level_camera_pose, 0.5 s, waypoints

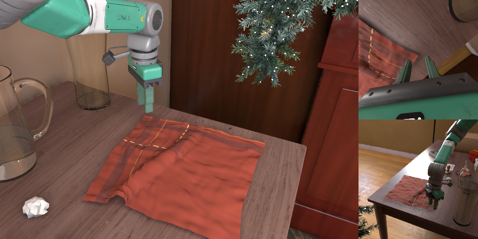R -74 420 735, 0 100 0, -47 0 88, 36. Base. Camera 463, 2 54 84, 100 -4 0
R481605434500600500453500588036 B500500500

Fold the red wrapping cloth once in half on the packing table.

R481609433500600500454500589036
